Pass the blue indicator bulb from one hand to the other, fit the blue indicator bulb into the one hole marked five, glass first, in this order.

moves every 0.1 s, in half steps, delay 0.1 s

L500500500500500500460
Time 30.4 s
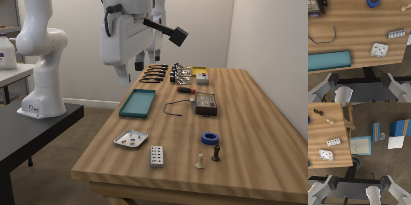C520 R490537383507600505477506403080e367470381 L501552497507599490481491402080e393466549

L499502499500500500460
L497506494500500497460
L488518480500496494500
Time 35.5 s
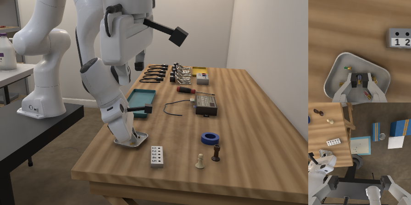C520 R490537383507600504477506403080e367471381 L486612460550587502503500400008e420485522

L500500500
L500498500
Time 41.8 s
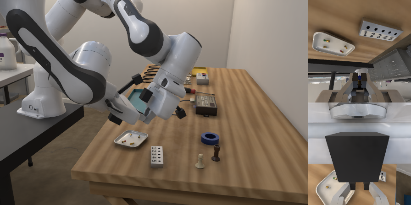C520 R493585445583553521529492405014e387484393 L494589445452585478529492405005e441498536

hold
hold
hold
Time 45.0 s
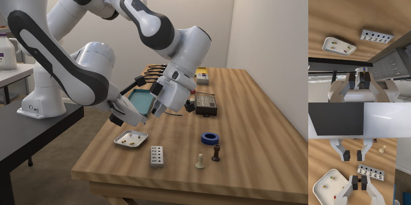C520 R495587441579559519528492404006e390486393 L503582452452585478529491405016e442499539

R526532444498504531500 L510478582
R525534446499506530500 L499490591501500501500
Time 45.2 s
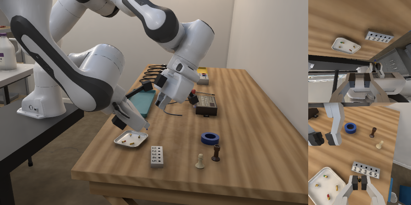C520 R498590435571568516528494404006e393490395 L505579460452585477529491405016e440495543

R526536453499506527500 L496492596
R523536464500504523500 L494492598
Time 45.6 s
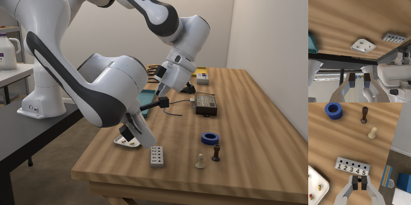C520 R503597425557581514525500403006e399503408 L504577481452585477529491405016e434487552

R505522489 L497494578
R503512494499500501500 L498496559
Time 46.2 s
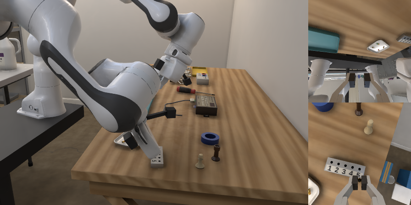C520 R504601423553583513524500403006e401507409 L503576497452585478529492405016e430483556

hold
hold
R503502500
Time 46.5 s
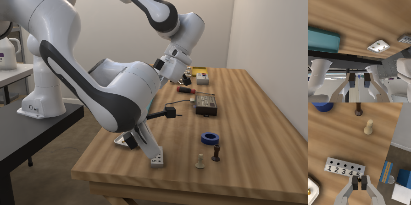C520 R504601423553583513524500403006e401507409 L504576497452585478529492405016e430483556

R507506501
R513512504
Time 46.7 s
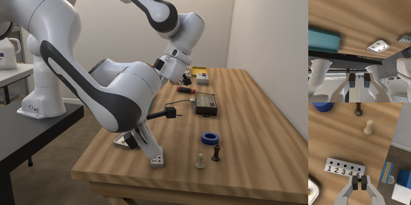C520 R505602423553583513524500403006e402508409 L504576497452585478529492405016e430483556

R517514505
R514516503
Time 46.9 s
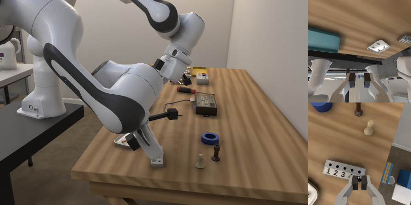C520 R507603424553584513524500403006e403512410 L504576497452585478529492405016e430483556

R509516503
R503514500
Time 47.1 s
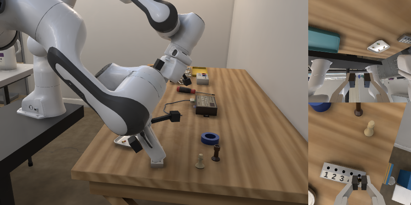C520 R508605424553584513524500403006e404513410 L503576497452585478529492405016e430483556

R501510501500500500500
R501510499
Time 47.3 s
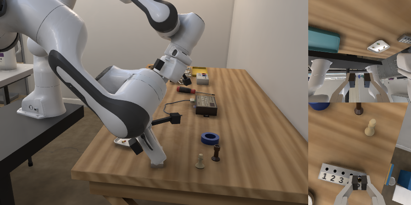C520 R508606424553584513524500403006e404514410 L504576497452585478529492405016e430483556

R500510500
R500510500
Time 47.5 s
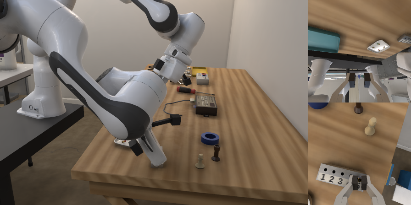C520 R508607424553584513524500403006e405515410 L504576497452585478529492405016e430483556

R500508500
hold
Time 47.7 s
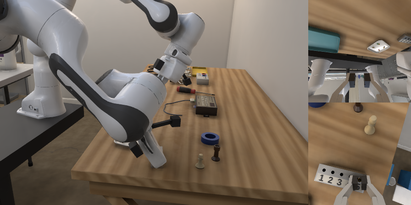C520 R508608424553584513524500403006e405515409 L504576497452585478529492405016e430483556

R500502500
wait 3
R499502501500500500510
hold
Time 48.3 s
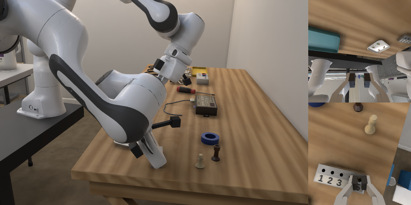C520 R508608424553584513524500403006e405515409 L504576497452585478529492405016e430483556

hold
R500500500
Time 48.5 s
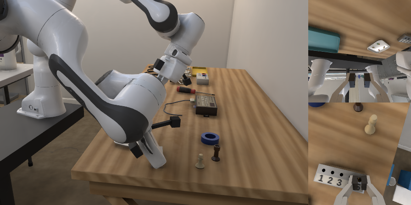C520 R508608424553583513524500403006e405515409 L503576497452585478529492405016e430483556

hold
R500500500
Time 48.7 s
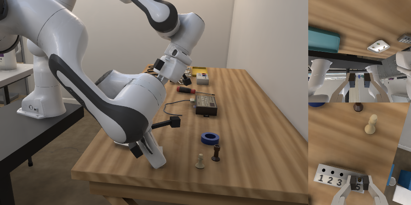C520 R508608424553584513524500403016e405515409 L504576497451585478529492405016e430483556

hold
R500496500
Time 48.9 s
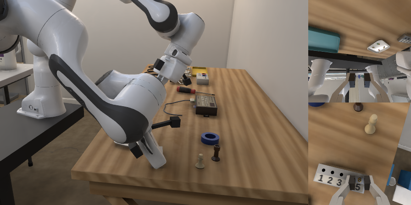C520 R508608424553584513524500403016e405515409 L504576497452585478529492405016e430483556

R500490500
R497476500
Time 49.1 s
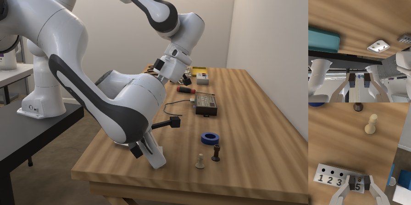C520 R508608424553584513524500403016e405514409 L504576497451585478529492405016e430483556

R491464497
R480444495
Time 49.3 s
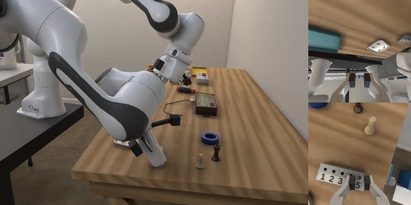C520 R507605424553583513524500403016e403512410 L504576497451585478529492405016e430483556

R467432491
R459424491
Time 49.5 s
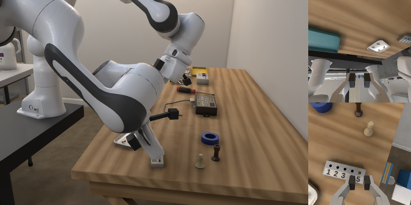C520 R505598423554583513524500403016e399505410 L504576497451585478529492405016e430483556

R459430491
R472450492
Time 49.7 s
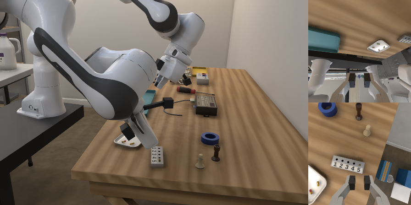C520 R500590422554583513524500403016e395498409 L504576497451585478529492405016e430483556

R484474496
R494492497
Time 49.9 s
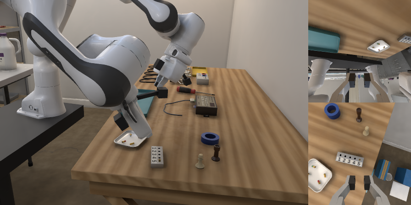C520 R497585421554583513524500403016e393495409 L504576497451585478529492405016e430483556

hold
hold
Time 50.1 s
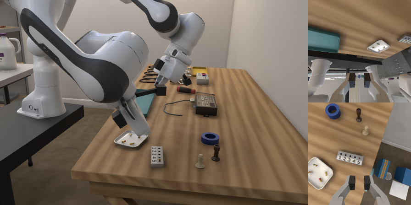C520 R497584421554583513524500403016e392495409 L503576497451585478529492405016e430483556

hold
hold
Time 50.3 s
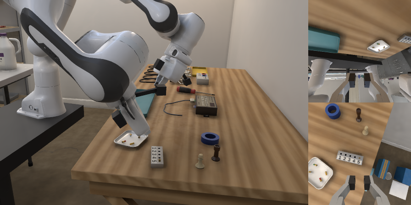C520 R497585421553584513524500403016e392495409 L503576497451585478529492405016e430483556

hold
hold
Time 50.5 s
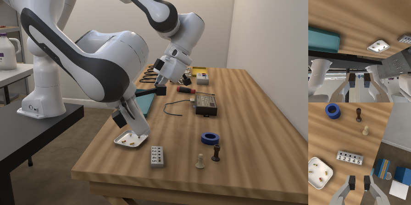C520 R497585421553584513524500403016e392495410 L503576497451585478529492405016e430483556

hold
hold
